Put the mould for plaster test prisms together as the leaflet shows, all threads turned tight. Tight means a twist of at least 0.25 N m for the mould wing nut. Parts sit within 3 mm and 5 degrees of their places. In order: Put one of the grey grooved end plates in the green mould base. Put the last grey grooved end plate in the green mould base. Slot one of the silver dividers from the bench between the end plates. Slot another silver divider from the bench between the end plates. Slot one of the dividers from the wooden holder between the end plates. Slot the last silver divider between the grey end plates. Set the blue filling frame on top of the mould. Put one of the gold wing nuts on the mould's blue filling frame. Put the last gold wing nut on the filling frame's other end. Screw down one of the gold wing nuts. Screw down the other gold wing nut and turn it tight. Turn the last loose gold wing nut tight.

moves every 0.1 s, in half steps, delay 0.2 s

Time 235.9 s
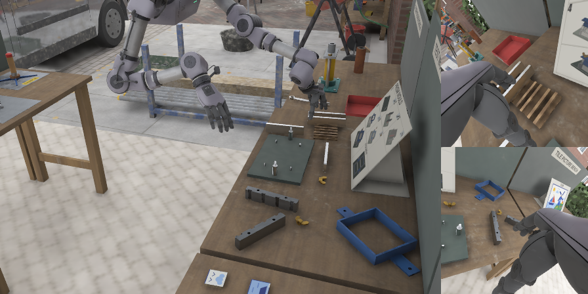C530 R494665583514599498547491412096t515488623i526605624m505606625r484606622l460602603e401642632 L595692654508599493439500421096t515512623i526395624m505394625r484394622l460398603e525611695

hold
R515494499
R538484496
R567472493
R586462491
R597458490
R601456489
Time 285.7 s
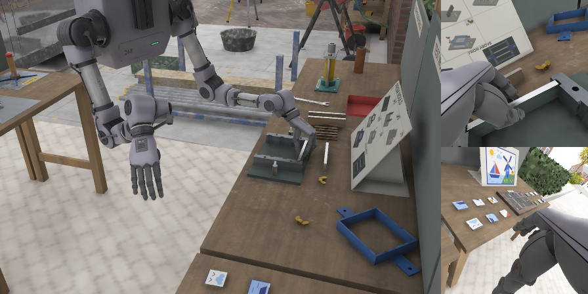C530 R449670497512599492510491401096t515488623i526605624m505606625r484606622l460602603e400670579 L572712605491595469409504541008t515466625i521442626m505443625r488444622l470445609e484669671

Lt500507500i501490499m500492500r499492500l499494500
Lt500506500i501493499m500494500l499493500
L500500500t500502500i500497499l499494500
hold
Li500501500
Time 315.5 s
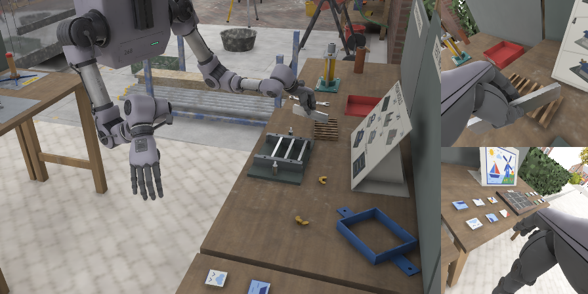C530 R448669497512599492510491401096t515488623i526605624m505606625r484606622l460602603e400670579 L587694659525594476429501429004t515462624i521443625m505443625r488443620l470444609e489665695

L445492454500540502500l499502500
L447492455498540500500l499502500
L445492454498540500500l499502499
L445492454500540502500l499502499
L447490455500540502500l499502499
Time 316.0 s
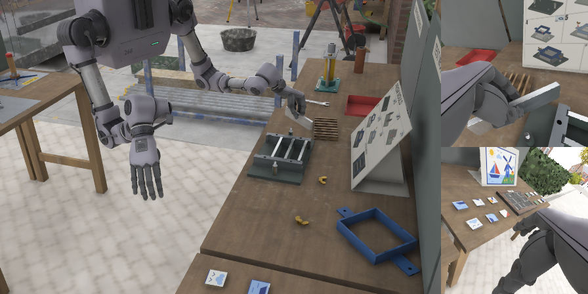C530 R449669497512599492510491401096t515488623i526605624m505606625r484606622l460602603e400670579 L572693647515594468409501459004t515462624i521443625m505443625r488443620l470445609e479667700

L447490455500540500500l498500500
L445492454498540500500l498500500
L445492454498540501500l498500500
L447492455500540502500l498501500
L447490455500540500500t504472487l498501500
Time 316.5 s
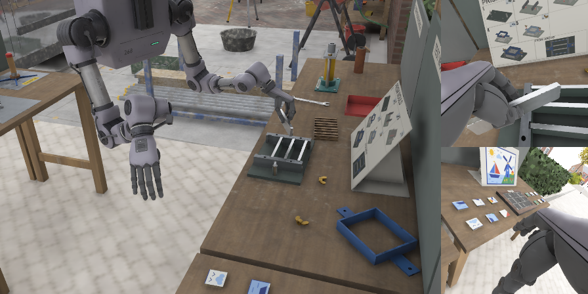C530 R449669497512599492510491401096t515488623i526605624m505606625r484606622l460602603e400670579 L557691635503594465400500493004t515462624i521443625m505443625r488443620l470444609e470670699

L445492452500540500500l498501500
L445494454500540500500l498501500
L450502458500536502500l498501500
L459510464498530501500l498501500
L471522475498522501500i499517493l498501500
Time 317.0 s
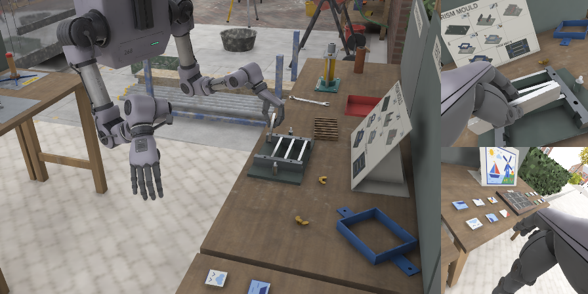C530 R449669497512599492510491401096t515488623i526605624m505606625r484606622l460602603e400670579 L543690623491594467404500528004t515462624i521443625m505443625r488443620l470444609e463672694

L481528485500514500500l498501500
L491518494500506500500l498502500
Ll498502500
L502498500l498502500
Ll498502499
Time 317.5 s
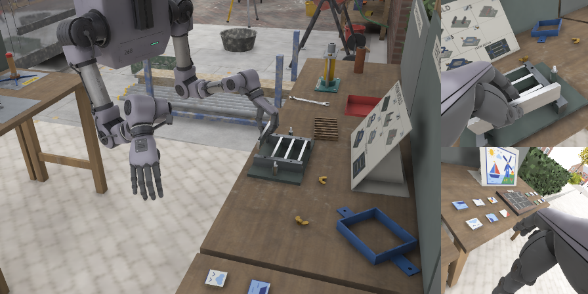C530 R449670497512599492510491401096t515488623i526605624m505606625r484606622l460602603e400670579 L536696619485594468409500541004t515462624i521443625m505443625r488443620l470444609e457673690

L502498500l498502499
L502502500499498498500l498502500
L502510500495498495500l498500500
L501514502495498495500l498500500
L501514502495496495500l498502500
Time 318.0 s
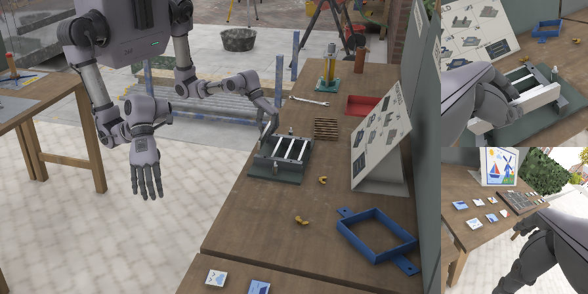C530 R449669497512599492510491401096t515488623i526605624m505606625r484606622l460602603e400670579 L537696618487593467409501541004t515462624i521443625m505443625r488443620l470445609e457673690

L502514500l498501500
L500514500l498501500
L502514500498500500500l498502499
L502514500l498502500
L502518500i499518492l498501500
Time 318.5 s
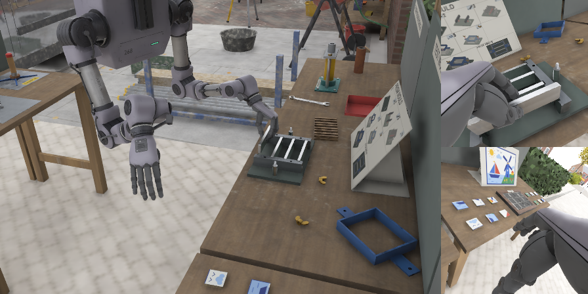C530 R449669497512599492510491401096t515488623i526605624m505606625r484606622l460602603e400670579 L537701619490593464408505539004t515462624i521443625m505443625r488443620l470444609e454673692

L500522500l498501500
L500528502l498502499
L500530502l498502500
L500530500l498501500
L502526500l498501500
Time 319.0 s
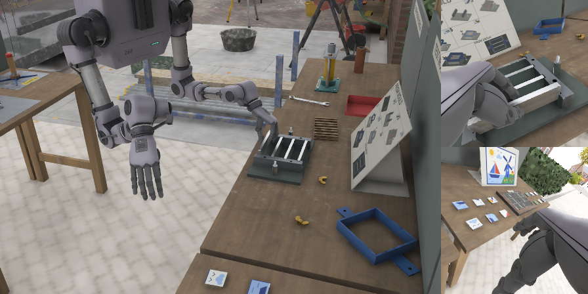C530 R449670498512599492510491401096t515488623i526605624m505606625r484606622l460602603e400670579 L537707619490593463408505539004t515462624i521443625m505444625r488443620l470445609e453673692

L502516500l498502499
Ll498502500
Ll498501500
Ll498501500
L500502500t503479491i499513494m500507496l498501500
Lt501493498i500505499m500503499l499500500
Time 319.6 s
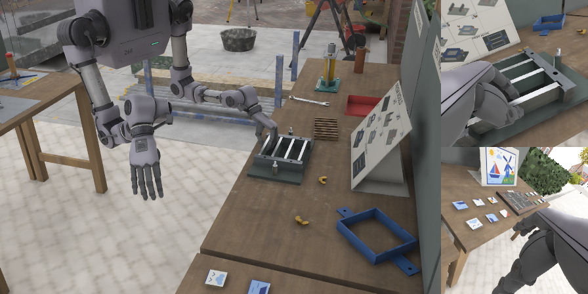C530 R449669497512599492510491401096t515488623i526605624m505606625r484606622l460602603e400670579 L537712619490592463408505539004t515462624i521443625m505444625r488443620l470445609e452673692

Lt500501500i500499500m500499500
L500502500r500499500l500499500
Li500499500m500499500r500498500l500499500
Lt500500499i500499500m500499500l500498500
Lt500502500i500497500m500497500r500496500l499497500
Lt500507500i501493500m500493500r499493501l498492500
Li501494500m500494500r499493501
Li500497500
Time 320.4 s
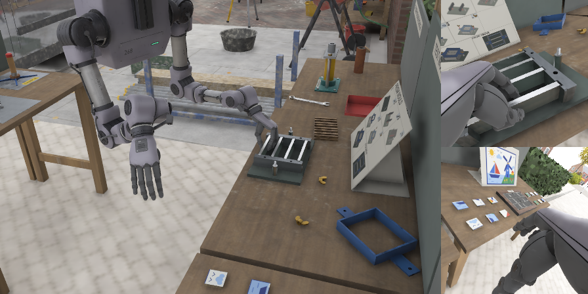C530 R449670497512599492510491401096t515488623i526605624m505606625r484606622l460602603e400670579 L537712619490593463408505539011t515466624i522440625m505440626r488439620l470442609e452673692

L500496500t500501501m500499500r500498501
L502478499r500498501l500499500
L504454499t500499500r500498501
L510430500r500499501
L516416504r500501500
